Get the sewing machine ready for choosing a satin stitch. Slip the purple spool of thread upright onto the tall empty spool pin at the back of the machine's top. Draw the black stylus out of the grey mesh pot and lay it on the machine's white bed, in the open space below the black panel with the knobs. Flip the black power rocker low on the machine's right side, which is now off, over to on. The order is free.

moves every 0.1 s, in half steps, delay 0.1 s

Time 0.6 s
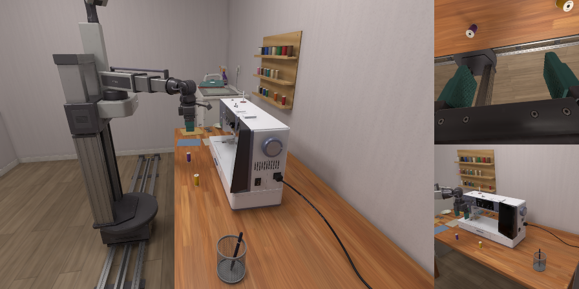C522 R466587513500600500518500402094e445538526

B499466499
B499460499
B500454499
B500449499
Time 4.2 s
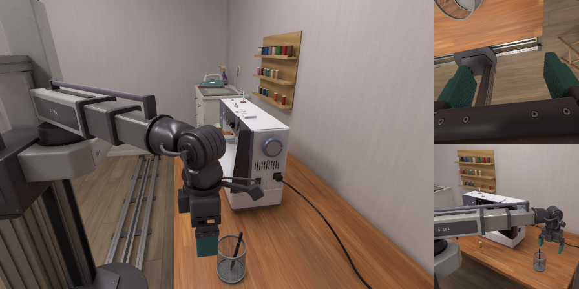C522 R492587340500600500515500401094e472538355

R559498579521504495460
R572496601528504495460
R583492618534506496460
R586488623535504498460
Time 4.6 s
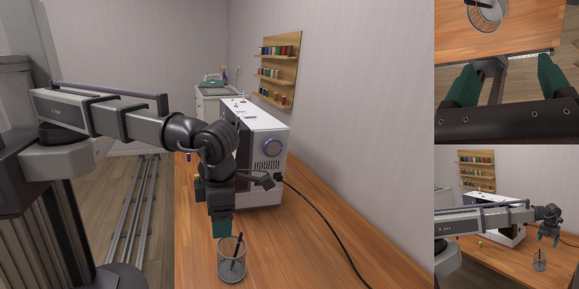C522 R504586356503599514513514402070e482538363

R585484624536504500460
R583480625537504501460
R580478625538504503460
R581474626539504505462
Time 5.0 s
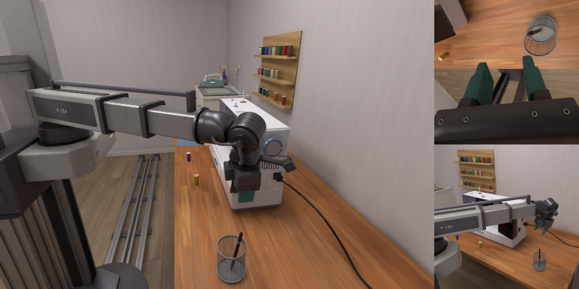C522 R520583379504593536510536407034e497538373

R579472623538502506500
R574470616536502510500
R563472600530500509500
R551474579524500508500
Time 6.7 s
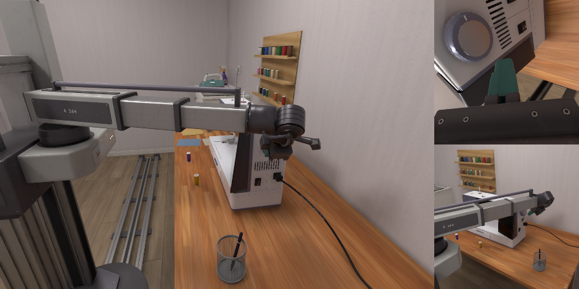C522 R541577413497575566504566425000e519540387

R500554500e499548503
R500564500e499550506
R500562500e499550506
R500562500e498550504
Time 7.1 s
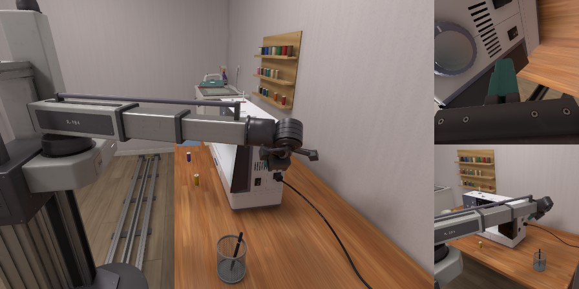C522 R541587413497576565504565424000e519550388

R500558500e498550501
R500560500e498550501
R500560500e498550501
R500560500e498550501
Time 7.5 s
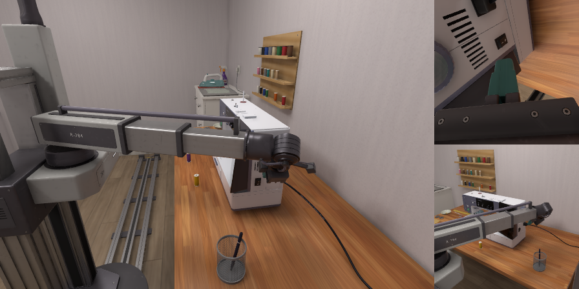C522 R541597413497576565504565424000e519560388

R500558500e498550501
R500556500e498550501
R500558500e498550501
R500554500e499550498
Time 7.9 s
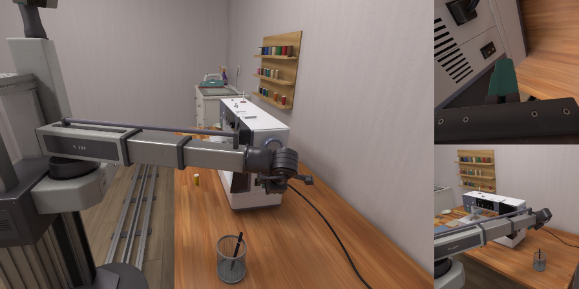C522 R541607413497576565504565424000e519570388

R500544500e499548496
R500528500e499532496
R500512500
hold
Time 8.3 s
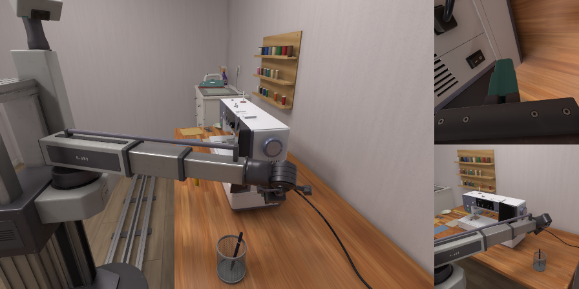C522 R541613413497575566504566425000e519577388

hold
hold
R496500512
R495502528
R493502546500498500500
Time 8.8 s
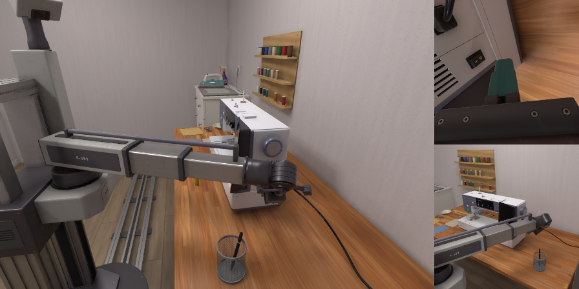C522 R541613414497575566504566425000e518576390

R491500554500496500500
R490500553
R491500547500496500500
R495500535
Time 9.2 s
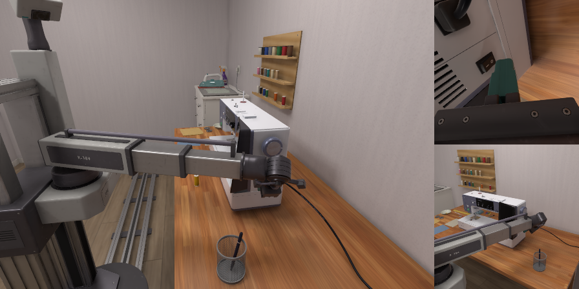C522 R539613424495575566505566425000e517577398

R495500525
hold
R498498504
hold
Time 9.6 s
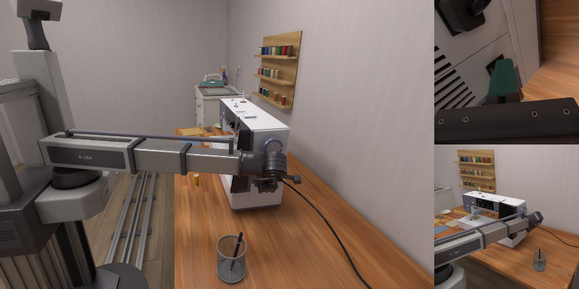C522 R539613429495575566506566425000e517577401

hold
R501500502
R499500506
R498500508
R498500511
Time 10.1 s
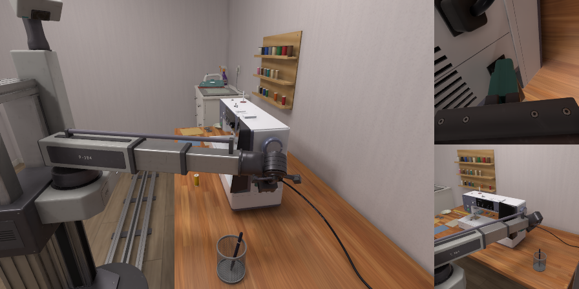C522 R538613429494575566506566425000e516577402

R500500510
R499500513
R499500513
hold
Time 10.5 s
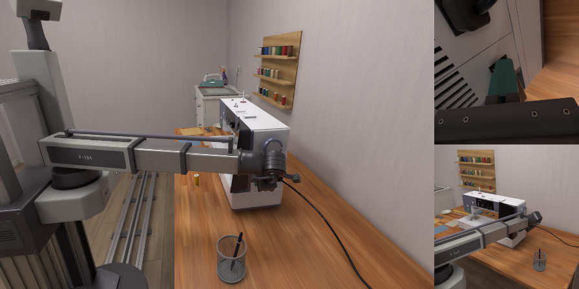C522 R538613430494575566506566425000e516577403

hold
hold
hold
R495498493501512504527
R489496481502528511500
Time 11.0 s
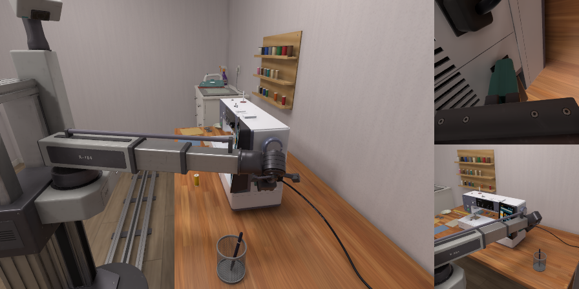C522 R538613431495575566504566425000e516577403

R480492460505546521500
R476490444508558526500
R475488435511566531500
R474486433514568534500
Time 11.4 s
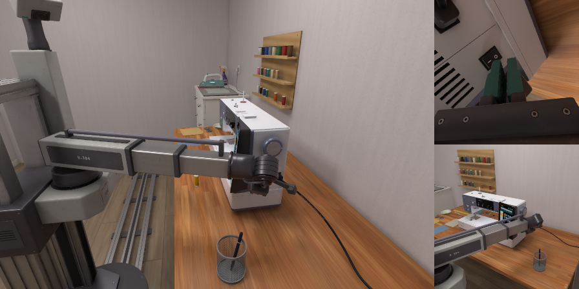C522 R534612421507572569468568434016e506577394

R474486433516568535500
R474486433518568534500
R473488431520568533500
R474486430523566533500
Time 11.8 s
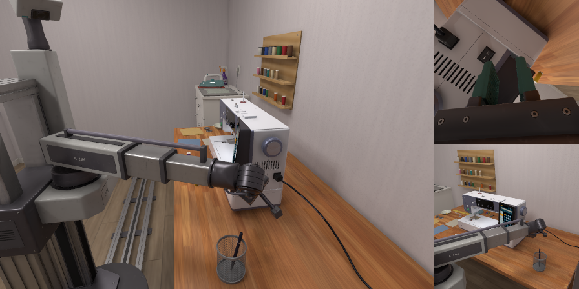C522 R529609408524567571429561466027e494576382

R474486430525566534500
R474486430529564531500
R472486427530564533500
R473488424530564533500
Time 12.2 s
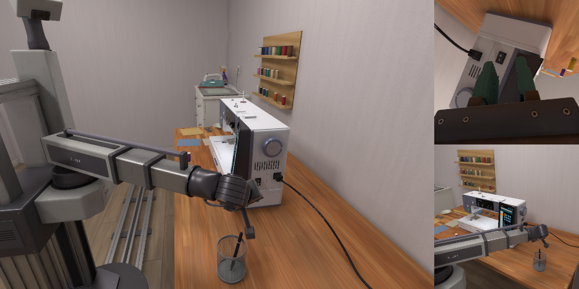C522 R524606394540561568412545512027e482577372

R473490422530564533500
R470494421530564533500
R470502421527560532500
R471508425523556533500
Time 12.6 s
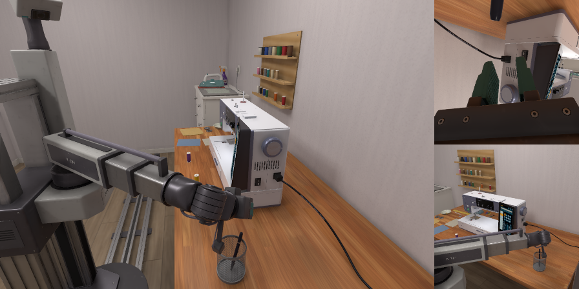C522 R518605379554559560419519555027e470576363

R476512436516546528500
R481514450510534522500
R487512467505522514500
R492508481501512509500
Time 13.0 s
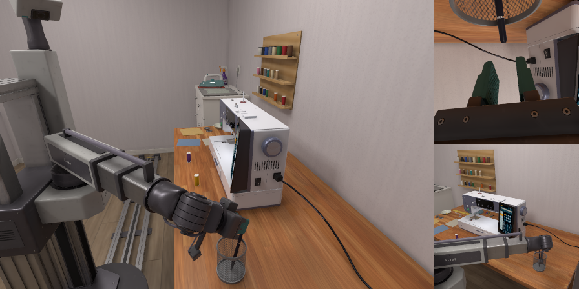C522 R514607369559563551434502575027e465576359

R494506492499506506500
R498502497499504503500
R499502498
hold
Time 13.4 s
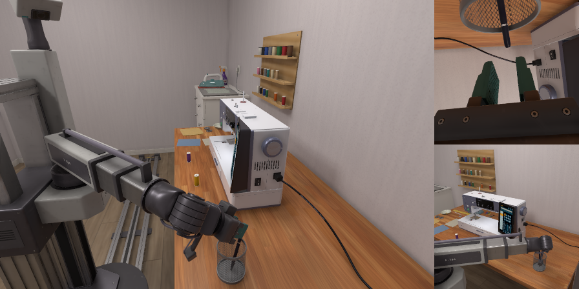C522 R513608367559564549436500577027e464576359

hold
R503510505495500506500
R507522510489500512500
R510534515483498521500
R509540513479498526500
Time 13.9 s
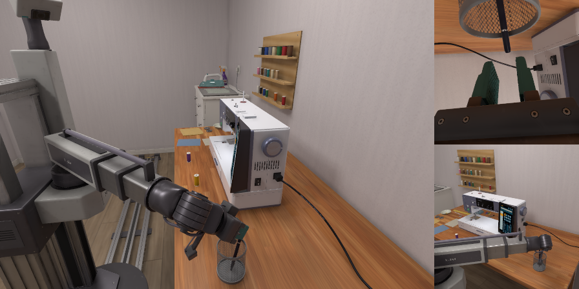C522 R514611369554571545436500577027e467576361

R506542508476500529500
R499540503474500530500
R496532498478500525500
R496524498482500520500
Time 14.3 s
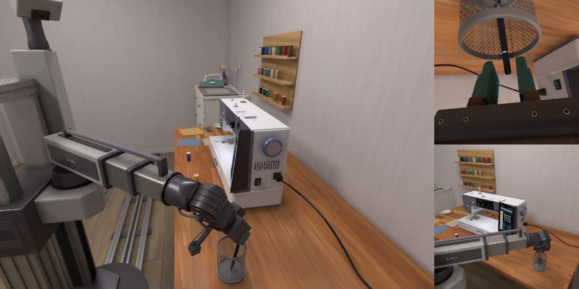C522 R515618370539586533436500577027e474576367

R496516498487500513500
R499510498494500509500
hold
hold
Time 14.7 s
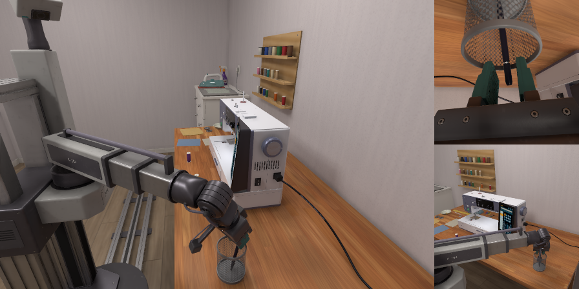C522 R514620369533590528436500577027e476577368

R498500501498500501500
hold
hold
hold
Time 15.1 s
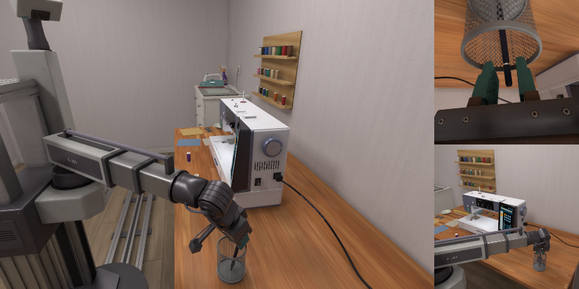C522 R514621370533590528436500577027e476577369

R502498499500500500473
hold
hold
hold
hold
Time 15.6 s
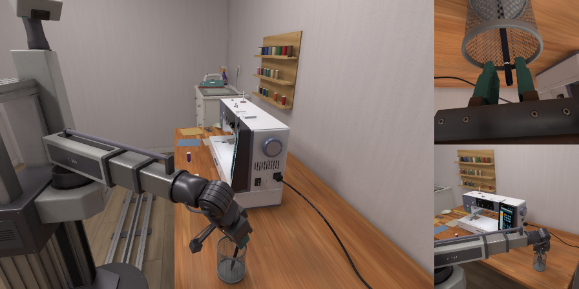C522 R514620369533590527436500577016e476576368

hold
hold
hold
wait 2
R492492496507500493500
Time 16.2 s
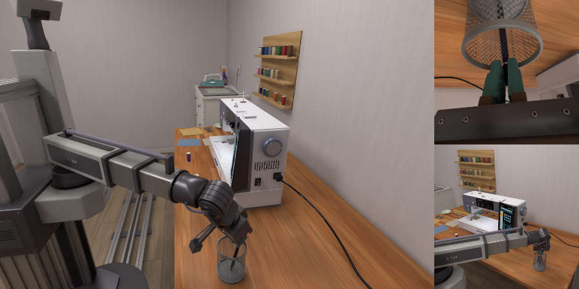C522 R514620369533590528436500577008e476576368

R485482489515500483500
R476472483522500475500
R474464479526500470500
R471456476528500466500
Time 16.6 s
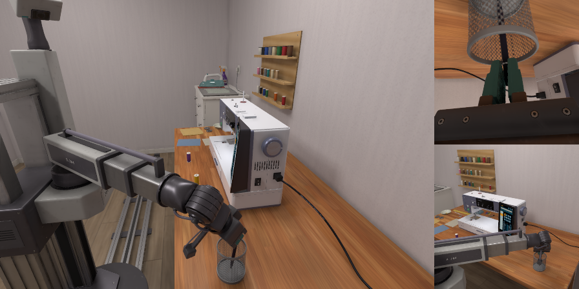C522 R511616367545581538436500577008e468576362

R469446473531500464500
R468438471533500460500
R468430474534498457500
R464424490532494454500
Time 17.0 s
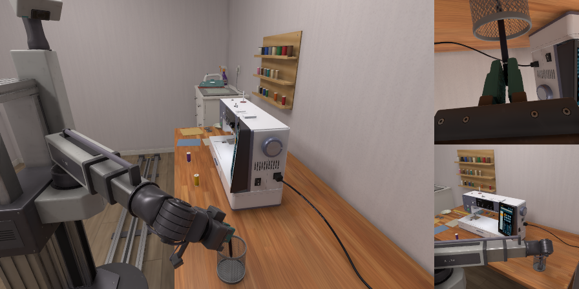C522 R504605362562558552436500577008e456576353

R462422516525486451500
R463438564509474453500
R467460607491466458500
R469482635479460466500
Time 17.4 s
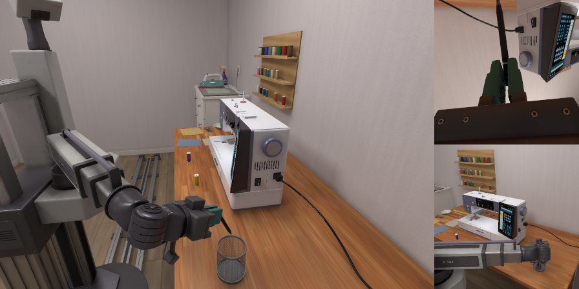C522 R498593371567534565427516567008e447577357

R470496641475458471500
R472504643474456472500
R473508642475456474500
R476510642476454475500
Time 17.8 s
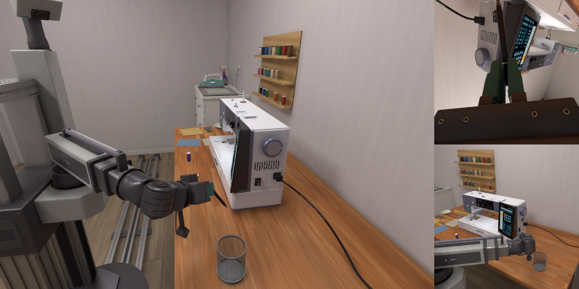C522 R493594398555535576418540541008e446577376

R476510642477452477500
R479510640479454476500
R482510641479456473500
R486510640480458470500
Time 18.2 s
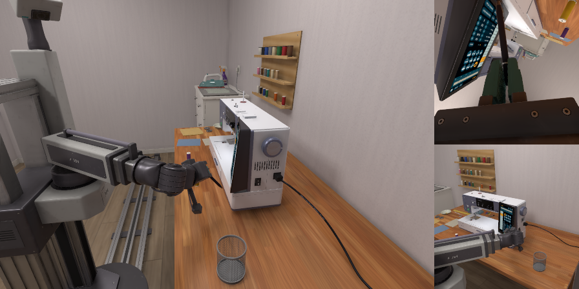C522 R489596425537539584419557509008e448577394

R491510639480460467500
R495510639481464465500
R503514639479468461500
R511518637476474458500
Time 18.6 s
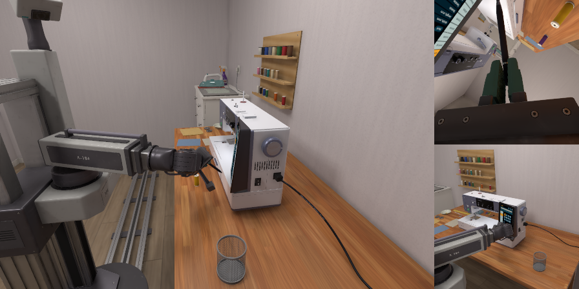C522 R488598452526544586435574482008e451577414

R518522633471476454500
R524524624467482452500
R529526611463486450500
R533528598459488451500
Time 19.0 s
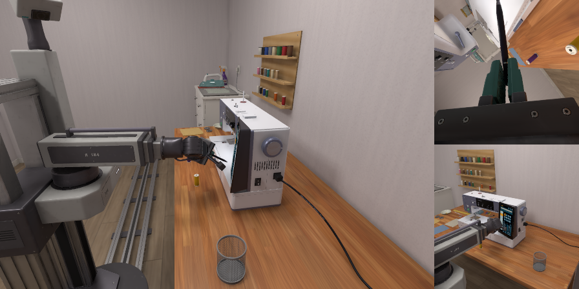C522 R493602476530553580463583459008e453577435

R537528586457490452500
R536524575457490454500
R536522567455488456500
R533522562452486458500
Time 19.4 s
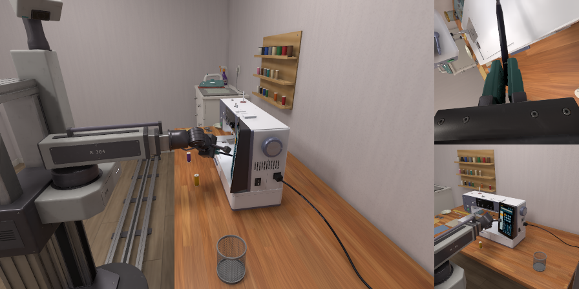C522 R500607491542563565491575434008e455577452

R533520560450484462500
R531518556449482464500
R529516553449482467500
R529516550447482468500
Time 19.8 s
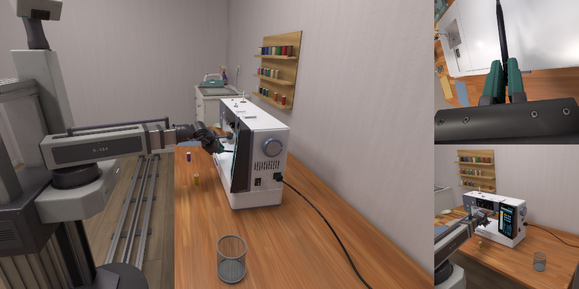C522 R506611502552571548516547413008e458576467

R530512547446482471500
R529508543451486475500
R525502536457488479500
R518500526468492485500
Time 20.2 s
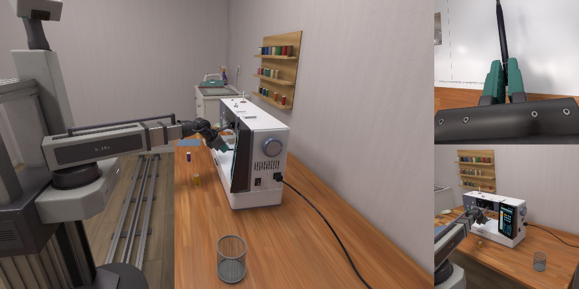C522 R512613510561574530531513406008e461577482

R512498518479494490500
R507498510487498495500
R505498507492498496500
hold
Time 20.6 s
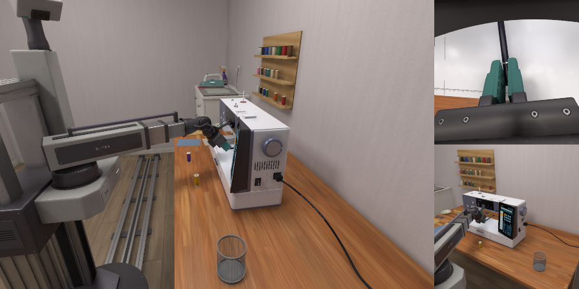C522 R513612513564574523533501406008e462576487

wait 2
R500502500
R500512500e500512500
R500526500e500526500
R500540500e501538502
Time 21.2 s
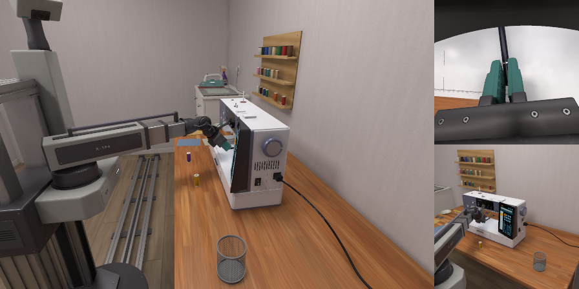C522 R513613513564573523534500406008e462578487

R500540500e501540502
R500530500e501528502
R500512500e501512502
hold
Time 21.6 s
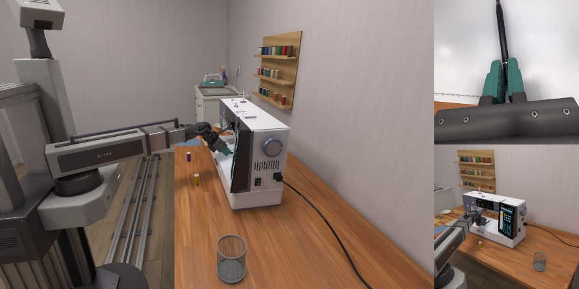C522 R513620513564573523534500406008e462584487

hold
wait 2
R500500500500500500514
hold
hold
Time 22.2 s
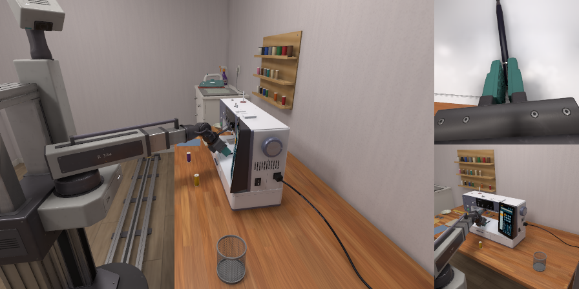C522 R513620513564573523534500406008e462584487

hold
hold
hold
hold
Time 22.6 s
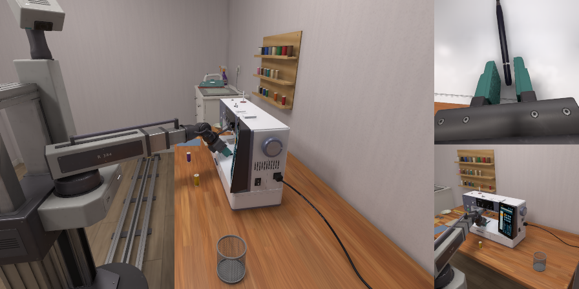C522 R513620513564573523534500406022e462584487

hold
R489492495501500494526
R473482492504500488500
R445472501505498479500
R423472519507494478500
R405486545501488487500
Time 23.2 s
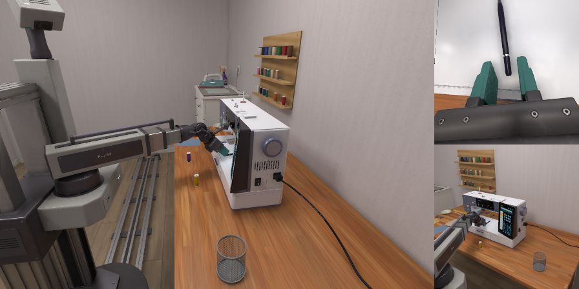C522 R507616513570567525534499406039e450584485

R396504568497486502500
R393522580494490516500
R390532580492494524500
R388540577490496531500
